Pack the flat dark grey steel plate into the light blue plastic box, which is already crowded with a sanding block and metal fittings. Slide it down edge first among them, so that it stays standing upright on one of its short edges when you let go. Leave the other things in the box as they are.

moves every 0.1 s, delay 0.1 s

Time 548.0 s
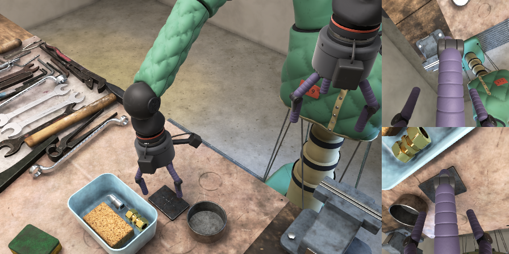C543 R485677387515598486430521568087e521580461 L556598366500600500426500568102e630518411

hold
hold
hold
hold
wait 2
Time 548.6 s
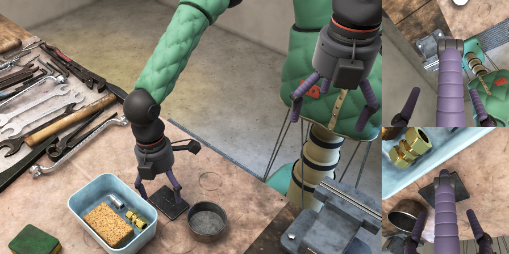C543 R484679387515598485430521568087e521582460 L556598366500600500426500568102e630518411

R500498503
R500497503
hold
hold
hold
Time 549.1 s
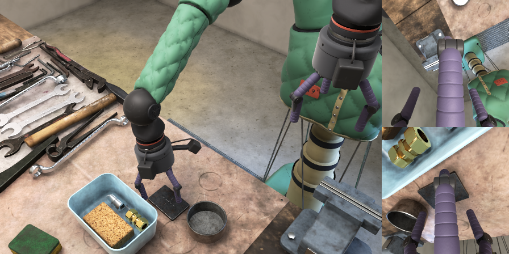C543 R484679387515598485430521568087e521581461 L556598366500600500426500568102e630518411

hold
R500500501
R500502501
R500503501
R500504500
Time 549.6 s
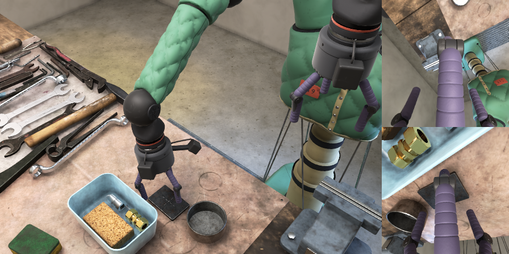C543 R484679387515598485430521568086e521582461 L556598366500600500426500568102e630518411

R500504500
R501505501
R500506501
R500506502
